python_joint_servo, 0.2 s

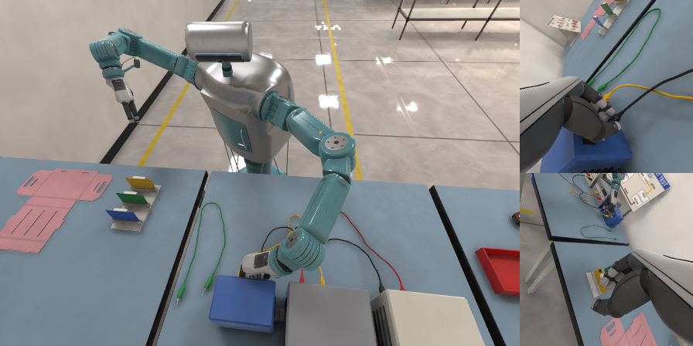R joints 151 59 -105 115 123 -64 -13, 469 -180 1042, 9 -4 -100, 39 92 0, 28, tips 15 25 125, 21 68 125, 5 68 126. L joints -42 110 48 65 138 -64 -77, 574 509 879, 10 7 -99, -57 82 0, 12, tips 18 -32 124, 21 -59 126, 4 -60 125. Torso joints 152. Base. Camera 700 656 1556, -47 -44 -77, -65 76 -4
right.servo_j([2.630, 1.031, -1.837, 2.009, 2.139, -1.123, -0.229])
right.gripper.move(0.028)
right.move_thumb(0.015, 0.025, 0.125)
right.move_index(0.021, 0.068, 0.125)
right.move_middle(0.005, 0.068, 0.126)
left.servo_j([-0.734, 1.927, 0.839, 1.131, 2.415, -1.126, -1.337])
left.gripper.move(0.012)
left.move_thumb(0.018, -0.032, 0.124)
left.move_index(0.021, -0.059, 0.126)
left.move_middle(0.004, -0.060, 0.125)
torso.move(0.152)
base.move(0.000, 0.000, 0.000)

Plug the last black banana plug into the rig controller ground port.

right.servo_j([2.631, 1.032, -1.837, 2.010, 2.139, -1.123, -0.229])
right.move_index(0.021, 0.069, 0.125)
left.servo_j([-0.698, 1.917, 0.835, 1.153, 2.393, -1.139, -1.309])
left.gripper.move(0.029)
left.move_thumb(0.016, -0.021, 0.124)
left.move_index(0.021, -0.071, 0.125)
left.move_middle(0.004, -0.072, 0.125)
